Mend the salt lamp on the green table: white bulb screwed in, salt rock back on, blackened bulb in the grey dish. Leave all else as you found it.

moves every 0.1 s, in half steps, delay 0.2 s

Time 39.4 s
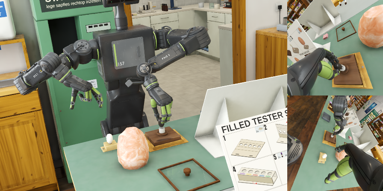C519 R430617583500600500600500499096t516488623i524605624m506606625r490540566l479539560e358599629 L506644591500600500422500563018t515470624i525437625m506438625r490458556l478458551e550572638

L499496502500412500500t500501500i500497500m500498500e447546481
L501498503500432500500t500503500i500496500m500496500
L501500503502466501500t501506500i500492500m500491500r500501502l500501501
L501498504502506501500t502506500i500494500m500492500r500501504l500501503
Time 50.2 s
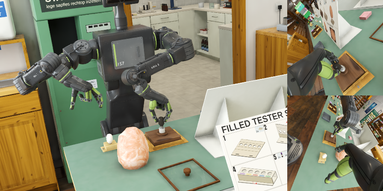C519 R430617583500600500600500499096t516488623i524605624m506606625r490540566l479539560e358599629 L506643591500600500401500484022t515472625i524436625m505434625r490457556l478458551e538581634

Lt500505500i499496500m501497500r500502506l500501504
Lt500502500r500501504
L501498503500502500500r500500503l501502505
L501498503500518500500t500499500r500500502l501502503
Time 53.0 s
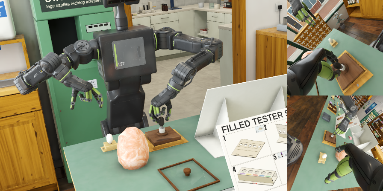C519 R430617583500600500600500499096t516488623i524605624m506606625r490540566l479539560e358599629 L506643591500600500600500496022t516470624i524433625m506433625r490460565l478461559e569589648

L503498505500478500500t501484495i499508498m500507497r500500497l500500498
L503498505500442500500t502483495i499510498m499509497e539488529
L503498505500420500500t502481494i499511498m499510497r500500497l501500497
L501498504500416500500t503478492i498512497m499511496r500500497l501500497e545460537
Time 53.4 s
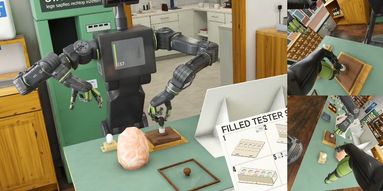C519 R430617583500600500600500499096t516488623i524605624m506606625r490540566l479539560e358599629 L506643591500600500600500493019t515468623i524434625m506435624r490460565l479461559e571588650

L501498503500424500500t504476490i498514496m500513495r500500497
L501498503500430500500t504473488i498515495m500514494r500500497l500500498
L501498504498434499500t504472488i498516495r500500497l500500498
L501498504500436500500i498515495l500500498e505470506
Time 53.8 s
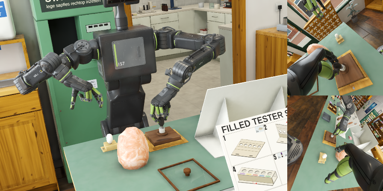C519 R430617583500600500600500499096t516488623i524605624m506606625r490540566l479539560e358599629 L506643591500600501587499549018t515468623i524435625m506436624r490460561l479461555e578580656

L499498504501436503500t504473489r500499498l500499498e500494500
L499498504500434500500t504474489i497514495m499512495r500499498l500499498
L499498504500426500500t504476490i497513496
L499498504500418500500t503477491r499499499l500499499
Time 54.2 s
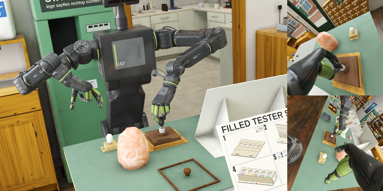C519 R430617583500600500600500499096t516488623i524605624m506606625r490540566l479539560e358599629 L506643592500600501554499584017t515468623i525435625m506436624r490460558l479460553e579576656

L499498502500408500500i498513496m500511496
L500498500500398500500t503478491r500499499l500499499e441512448
L500498500500390500500m500510496r500498499
L500498500500386500500e414518441
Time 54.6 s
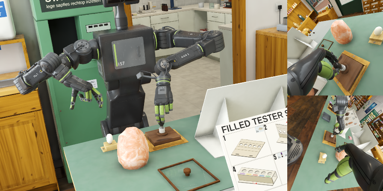C519 R430617583500600500600500499096t516488623i524605624m506606625r490540566l479539560e358599629 L506643592500600500494500600017t515468623i523435625m505436624r490459557l478459551e571579649

L500498500500388500500
L502498501503388499500e409508455
Re501496498 L501500503502388501500e408480460
L502498501500396500500
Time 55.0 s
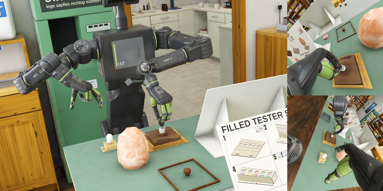C519 R430617583500600500600500499096t516488623i524605624m506606625r490540566l479539560e358599629 L506643591500600499423500563018t515468623i523435625m505437624r490457556l478458551e553583639

L501498503500412500500e439512481
L501498503502434501500t503476491
L503496503500458500500e468500490
L503494503500480500500
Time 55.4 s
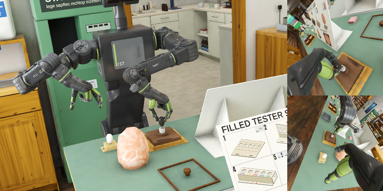C519 R430617583500600500600500499096t516488623i524605624m506606625r490540566l479539560e358598629 L506643591500600500400500498018t515468623i523435625m505437624r490457556l478458551e540583634

L501492503
L501492503
hold
hold
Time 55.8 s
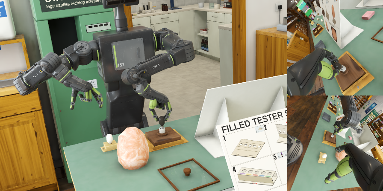C519 R430617583500600500600500499096t516488623i524605624m506606625r490540566l479539560e358599628 L506642591500600500401500484017t515468623i523435625m505437624r490457556l478458551e538582634

R505502504t499504501i500496501m500495500 L501482503e498486499
R510506503500498500500t499512501i500488501m500487500e500500500 L505466506e502466501
R515510505500496500500t500511501i500489500m500487500e509510492 L516456516496508501500e523444507
R517512505500496500500t500513500i500492499m500487500e513518492 L535454528492518504500e550428520
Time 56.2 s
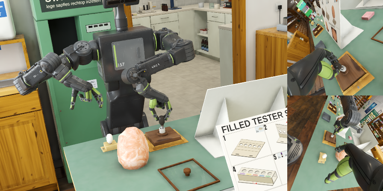C519 R430618583500600500600500499096t515490624i523601626m506603625r490540566l479539560e358599628 L506639591500600500401500484017t515468623i523435625m505437624r490457556l478458551e539578634

R520514509500496500500t500512500i500492499m500488500 L561468546490530505500e588430540
R523516507499494502500t500512500i500488500m500488500 L581486563487538508500e620462559
R525520508499494502500i500495500m500496500r500500499l500501499 L592498573482546509500e640490582
R523518505500494500500t500502500i500497500m500497500r499500500 L598498575480550510500e644496608
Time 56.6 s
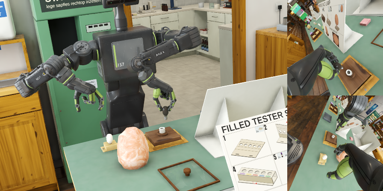C519 R434621584500600500600500502065t515507624i523588625m506586625r490540566l479539560e361603626 L515632598497600494400497501017t515468623i523435625m505437624r490457556l478458551e558566642

R521520507500494500500t500506500i500497500m500496500r500500499 L597500577482550509500e637502631
R519516506498496499500t500499500i500499500m500499500r500500501 L592498575482548509500e625512655
R519516506498496499500t500507500i500496500m500497500r500500499 L587498571482544509500e606522674
R519516506500494500500t500499500i500499500m500501500r500500501l500500501 L582498566485542508500e581532687
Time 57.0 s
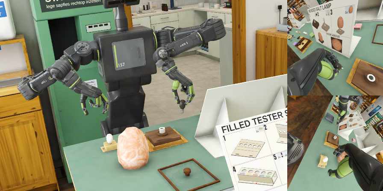C519 R439626584500600500600500507052t515514624i523582625m506580625r490540566l478540559e363605625 L536632612485597483408492537017t515468623i523435625m505437624r490457556l478458551e588566670

R517516505 L583500564485540508500e555544704
R516514503500496500500m500501500 L581500561483540507500e525552713
R517516505500494500500t500499500 L581500563483540507500e494560712
R515514505 L576502558485540508500e469558683
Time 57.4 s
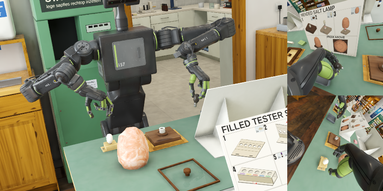C519 R443629585500600500600500510051t515514624i523580625m506580625r490540567l478539560e366608624 L553632626472594478424492565017t515468623i523435625m505437624r490457556l478458551e601575713

R514514502500496500500r500500499 L572508552485536508500e459544644
R514514502500496500500 L565518546486532506500e461518605
R512514502500496500500 L548538534489522503500t502477492m501510496e473502559
R511512504 L528552519494514500500e490500520
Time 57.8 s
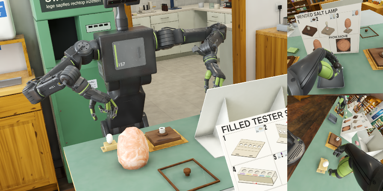C519 R446633586500600500599500514052t515513624i523580625m506580625r490540566l478540560e368610622 L569634637460589478446497584017t515468623i523435625m505437624r490457556l478458551e594584745

R508508502500498500500 L510550509
R506504502 L501536503498502499500
L497518501
Lt502478492m499509496
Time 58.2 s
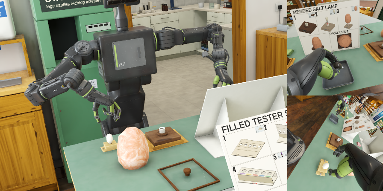C519 R449635586499600500599501516052t515513624i523580625m506580625r490540566l478540560e370612622 L574644641457587478454500589018t515468624i523435625m507436625r490457556l478458551e593584747

Lt502479492i498512496
hold
hold
Lt503478492m500510496
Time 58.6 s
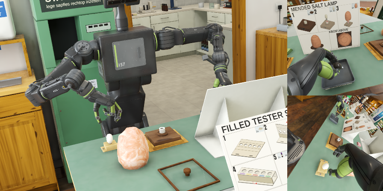C519 R449636586499600500599500516052t515513624i523580625m506580625r490540566l478540560e370612622 L574646641457587477454500589018t514468624i523435625m506436625r490457556l478458551e593584746

R497500501 L496498501
R496500501
L496498501
hold
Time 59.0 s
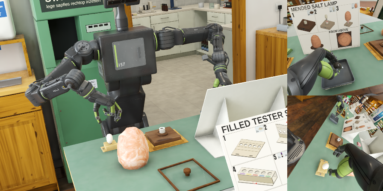C519 R449636586499600500599500516052t515513624i523580625m506580625r490540566l478540560e370612622 L574646641457587477454500589018t515468624i523435625m506436625r490457556l478458551e593584746

hold
R497500501
R497510501 L499506502
R496520501 L499514502
R494532500 L500522500
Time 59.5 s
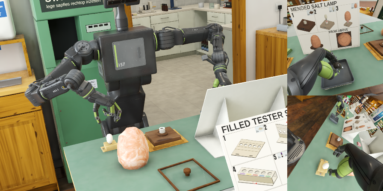C519 R449636586500600500599500516052t515513624i523580625m506580625r490540566l478540560e370612622 L574646641457587477454500589018t515468624i523435625m506436625r490457556l478458551e593584746

R492540499 L500526500
R492546499 L499526502
R492546499t500505500i500495500m500495500 L499524502t502481493m500508497
R494542500 L499518502500500500500t502485495i499510497m500506498
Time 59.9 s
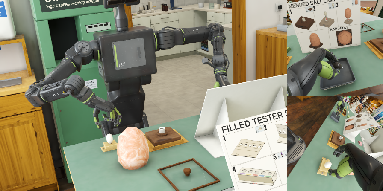C519 R448644585499600500599500516052t515513624i523580625m506580625r490540566l478540560e369615624 L574651640457587477454500589018t515468624i523435625m506436625r490457556l478458551e594584744

R497534501t500505500i500495500m500495500 L499514502t502488496i499508497m500505498
R499524502t500504500i500495500m500495500 L505510504t501490497i499507498m501504499
R499516502t500510500i500490500m500490500 L512510508t501492498i499506498m501503499
Rt500511500i500488500m500488500 L513510511t501491498
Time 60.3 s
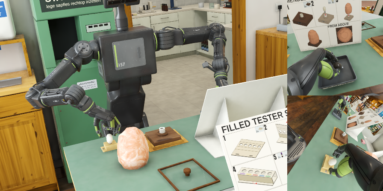C519 R447653585499600500599500516042t515518625i523575625m506575625r490540566l478540560e369617626 L574656641457587477454500589018t515469624i523435625m506436625r490457556l478458551e595583742

Rt500511500i500490500m500490500 L512512510
Rt500504500m500495500 L510514507i499505499
R497498501t500505498i500498499m500497498l501500499 L506514506t501492498i499504499m500502499
Rt501518494i499493497m500492496r500500498l501500498 L505512506t500497500i500501500m500501500
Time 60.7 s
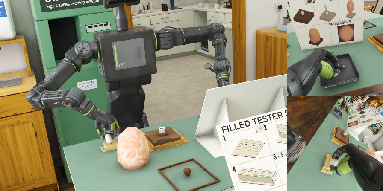C519 R447654585499600500599500516021t515528625i523563626m506565626r490540566l478540560e369617627 L578658642457587477454500589019t515470624i523435625m507436625r490457556l478458551e595583742

Rt503528489i498489495m499487494r500500497l501500497 L503508503t500501500i500499500m500499500
Rt501518494i499493497m499490496r500500497 L501502503t500503500i500497500m500497500
Ri499493498r500500497l501500497 Lt500505500i500495500m500495500
Rr500500497 Lt500510500i500491500m500491500r500500503l500501504
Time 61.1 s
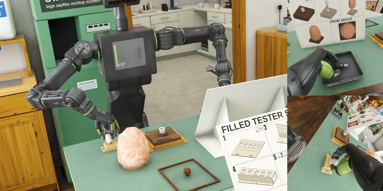C519 R447654585500600500599500516017t516531624i523562625m506565625r490540564l479540557e369617627 L579661643457587478454500589022t514471624i524433625m507435625r490457556l478458551e595583741

Rr500500497l500500498 Lt501508500i500495500r500501504l500501503
Rt501516495r500500497l500500498 Lr500502507l501502506
R499496502 L497496501r500501504l500500503
R499484502t501515495r500501497l500501498 L499486502r500499503l500500503
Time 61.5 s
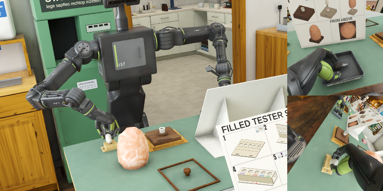C519 R447654585500600500599500516018t516530624i523562625m505565625r490540560l479540555e368617627 L579661643457587478454500589039t515480624i523426625m507426625r490458559l478460554e595583742

R497466501 L499474502r500500502l500500502
R497448501 L501458503
R501436503500498500500t500515495i499494498r499501499l500501498 L503440503501498503500
R515426505500492500500 L506420500505490510500r500501501l501500501e485504529
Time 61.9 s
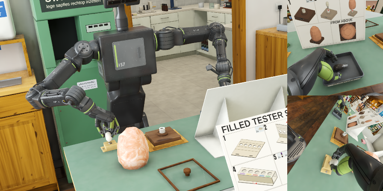C519 R447650585499600500599501516018t516530624i523562625m505565625r490541557l479541552e368615625 L579657643457587478454500589040t515481624i523426625m507426625r490459564l478460558e594583744

R536424507501484498500 L510408495509482518500r500501501
R567448508500474500500t501516495r500502499 L512410489514472528500r500501501
R591478510500466500500 L513420485520464536500r500500501l500501501
R603494512500460500500 L514426481521462538500
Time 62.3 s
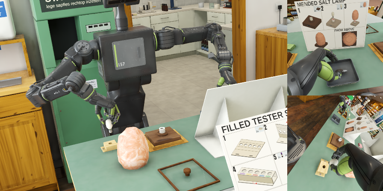C519 R452635586500600500597500524018t515530624i523561625m505565625r490541556l478541551e377613617 L581640642451584477446491583040t515481624i523426625m507426625r490460565l479460559e592583748

R603498514500460500500t501517494i499493497m500489495 L514428483521462538500
R602498515498460499500t501520493i499491497m500488494 L513428485521462538500
R602498515499460497500t501523492i499490497m500486494 L511428487521462538500
R600498515501460498500t502526490i498489496m500485493 L509428486520462538500
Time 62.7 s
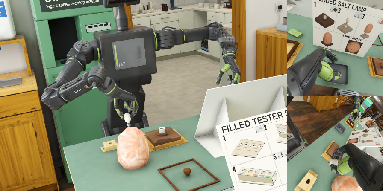C519 R475634588499600500586500551018t515530623i523561624m506564625r490543556l478542551e400614607 L583624638436572474431461561040t515481624i523426625m507426625r490460566l479461560e595582742

R596500514500460500500t502527490i498488496m500484493 L509428486520462536500
R582510513498466499500 L509432486520462536500
R562524511499474497500t502526491i498489497e568480498 L506434487518464535500
R532534506e528488498 L503444490516470530500
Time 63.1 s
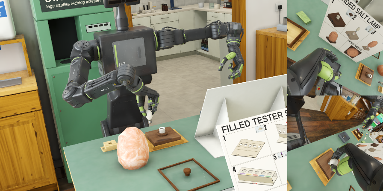C519 R497634590499600500567500574017t515530624i524560624m506564625r490543556l478542551e424610603 L586608635427558464432434533040t515481624i523426625m507426625r490460566l479461560e598580735

R508536502499496497500t502521493i498492497m499487495e506500500 L501452492514476523500
R496528501t502518494i499493497m499488495 L500464494511482518500
R496516501t501513496i499495498m499490496 L499474496507488513500
Ri499496499 L501486498
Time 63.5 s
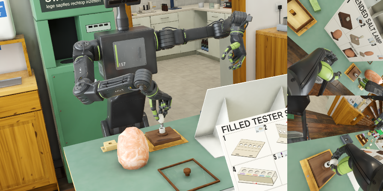C519 R503642591500600500560500580017t515530624i523560625m506565625r490543556l478542551e427609604 L587597632425547454443419511040t515481624i523426625m507426625r490460566l479461560e599578729

L500494500501498503500
Ri499495499m500489496 L497498501500500500500
hold
hold
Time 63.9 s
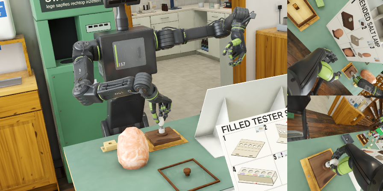C519 R503643591500600500560500580017t515530624i523561625m506565625r490543556l478542551e427610604 L587595631424545452446416506040t515481624i523426625m507426625r490460566l479461560e599577728

R497500501
R495502503500504500500
R495502503500520500500
R497502503500538500500t502515496i499494498m500488495
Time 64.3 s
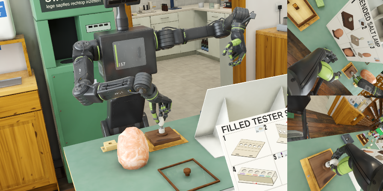C519 R503643591500600500561500579017t514530624i523560625m506565626r490543556l478542551e427610604 L587595631425545452446416507040t515481624i523426625m507426625r490460566l479461560e599577728

R497502503502564501500t502517495m500487494
R497502503502586501500t503520494i499493497m500486494
R497502503500594500500t503519494
R497500503500594500500
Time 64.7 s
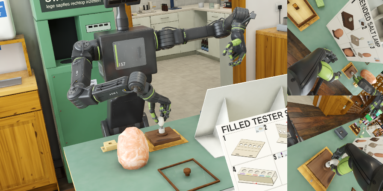C519 R503643591500600500589501546017t514531624i524560625m506565625r490543556l478542551e417615605 L587595631425545452446416507040t515481624i523426625m507426625r490460566l479461560e599577728

R497500501503596499500
R499502502501596498500
R499502502500594500500
R499502502500594500500
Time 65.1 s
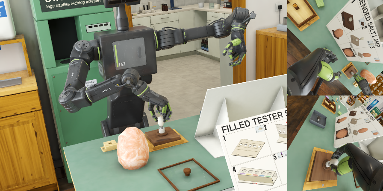C519 R504643591500600500598500478017t515531624i524561625m507565626r490543556l478542551e409619608 L587595631425545452446416507040t515481624i523426625m507426625r490460566l479461560e599577728

R498502499500594500500
R498502499502596501500t502519494i498491497m499485493
R499502497502596501500
R499502497500594500500
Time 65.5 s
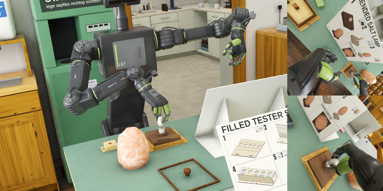C519 R505644591500600500561500421017t516531624i524561625m507565625r490543556l478542551e418623610 L587595631425545452446416507040t515481624i523426625m507426625r490460566l479461560e600577728

R496502499499594502500
R501502503502594501500
R501504503502594501500
R496504499501594503500
